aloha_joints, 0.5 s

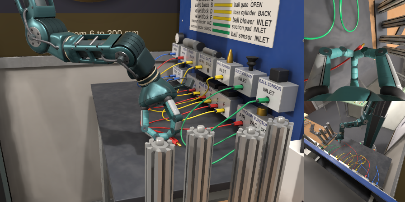R joints 42 13 81 27 -71 74, 445 -317 58, 19 -50 -85, -67 -70 26, 1, tips 0 -10 136, 5 3 134, -9 5 137. Torso joints 781. Base. Camera 239 -895 375, 25 91 -34, 97 -26 1
[0.740, 0.220, 1.415, 0.476, -1.241, 1.288, 0.01, 0.000, -0.010, 0.136, 0.005, 0.003, 0.134, -0.009, 0.005, 0.137, 0.781, 0.000, 0.000, 0.000]

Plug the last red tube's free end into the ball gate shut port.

[0.645, 0.155, 1.699, 0.544, -1.507, 1.176, 0.00, 0.000, 0.002, 0.129, -0.005, -0.003, 0.125, 0.006, -0.004, 0.124, 0.781, 0.000, 0.000, 0.000]
